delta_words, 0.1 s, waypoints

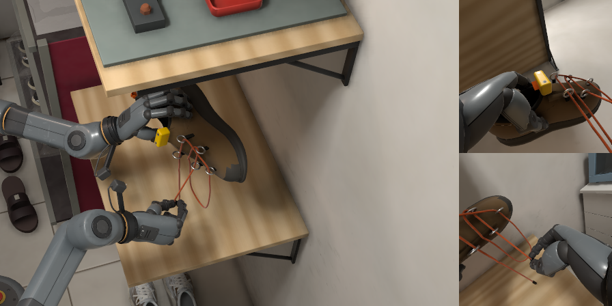R -38 1376 863, 28 49 82, 89 19 -42, 0, tips 14 38 122, 24 53 124, 6 44 63, -13 42 57. L -32 1270 1003, 98 19 9, -18 98 -8, 58, tips 17 -9 124, 27 -81 125, 6 -85 125, -16 -88 121. Camera 1558, 4 81 59, 100 -5 0

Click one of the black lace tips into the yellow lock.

R left 31 up 33 near 18 tipaway 7 ccw 3 tipright 11t508519493i498481491m500501500r500500500 L left 2 up 11 near 1 tipright 1 close 14t506449484i500528494m500515498r494507500
